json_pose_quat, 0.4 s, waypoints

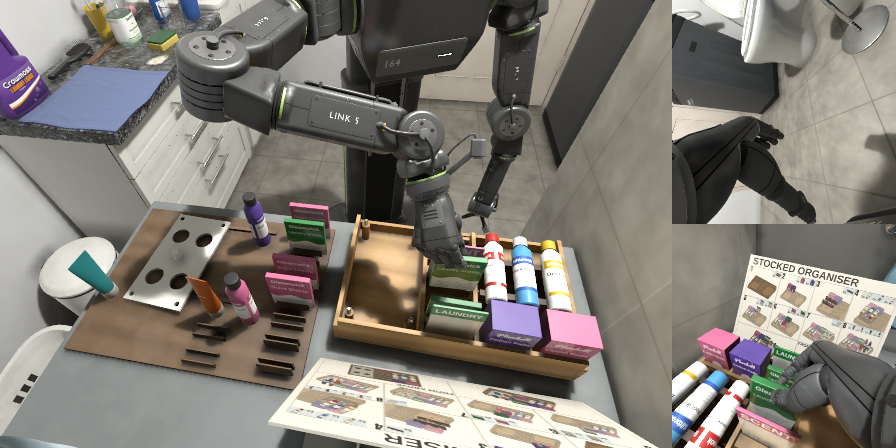R 552 -90 938, 17 47 -87, 90 -43 -5, 0, tips 12 30 105, 13 50 106, 5 37 59, -8 34 52, -18 33 48. L 83 319 391, -47 -15 -87, 25 -97 3, 81, tips 13 10 103, 18 -89 104, 3 -90 105, -11 -90 102, -24 -88 86. Base. Camera 822 -338 1428, -62 12 -78, 24 97 -4
{"right": {"position": [0.552, -0.090, 0.938], "rotation": [0.160, -0.821, -0.510, -0.204], "gripper": 0.000, "thumb": [0.012, 0.030, 0.105], "index": [0.013, 0.050, 0.106], "middle": [0.005, 0.037, 0.059], "ring": [-0.008, 0.034, 0.052], "little": [-0.018, 0.033, 0.048]}, "left": {"position": [0.083, 0.319, 0.391], "rotation": [0.046, 0.960, 0.116, -0.250], "gripper": 0.081, "thumb": [0.013, 0.010, 0.103], "index": [0.018, -0.089, 0.104], "middle": [0.003, -0.090, 0.105], "ring": [-0.011, -0.090, 0.102], "little": [-0.024, -0.088, 0.086]}, "base": [0.000, 0.000, 0.000]}

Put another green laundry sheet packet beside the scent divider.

{"right": {"position": [0.551, -0.091, 0.937], "rotation": [0.152, -0.829, -0.501, -0.196], "thumb": [0.013, 0.034, 0.104], "index": [0.013, 0.046, 0.105], "ring": [-0.008, 0.035, 0.052]}, "left": {"position": [0.083, 0.319, 0.392], "rotation": [0.046, 0.960, 0.116, -0.249]}}
